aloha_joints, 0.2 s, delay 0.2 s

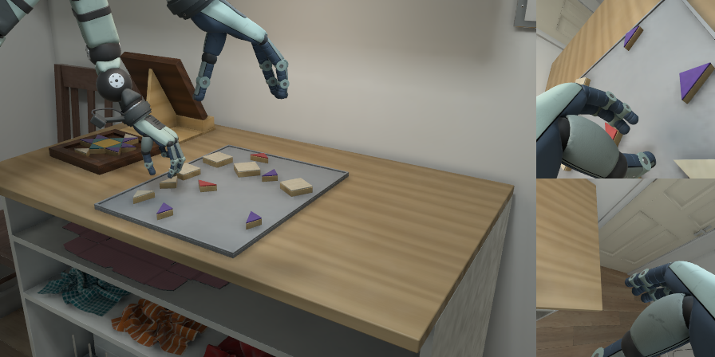R joints 157 46 55 109 72 -16 -31, 480 -251 337, 0 0 -100, 100 0 0, 81, tips 13 -10 103, 18 89 104, 3 90 105, -11 90 102. L joints 140 1 -16 134 -35 21 -45, 419 185 70, 0 0 -100, -87 49 0, 30, tips 12 -18 104, 20 -60 105, 5 -60 105, -8 -34 56. Torso joints 686. Base. Camera 318 -913 499, 27 88 -38, 96 -29 0
[2.442, 0.012, -0.284, 2.347, -0.616, 0.368, -0.782, 0.37, 0.012, -0.018, 0.104, 0.020, -0.060, 0.105, 0.005, -0.060, 0.105, -0.008, -0.034, 0.056, 2.748, 0.804, 0.960, 1.894, 1.257, -0.274, -0.548, 1.00, 0.013, -0.010, 0.103, 0.018, 0.089, 0.104, 0.003, 0.090, 0.105, -0.011, 0.090, 0.102, 0.686, 0.000, 0.000, 0.000]

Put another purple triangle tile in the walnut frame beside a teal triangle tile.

[2.449, -0.201, 0.047, 2.363, -0.294, 0.556, -0.270, 0.37, 0.013, -0.017, 0.104, 0.020, -0.060, 0.105, 0.005, -0.060, 0.105, -0.008, -0.034, 0.056, 2.748, 0.802, 0.961, 1.893, 1.257, -0.276, -0.548, 1.00, 0.013, -0.010, 0.103, 0.018, 0.089, 0.104, 0.003, 0.090, 0.105, -0.011, 0.090, 0.102, 0.685, 0.000, 0.000, 0.000]
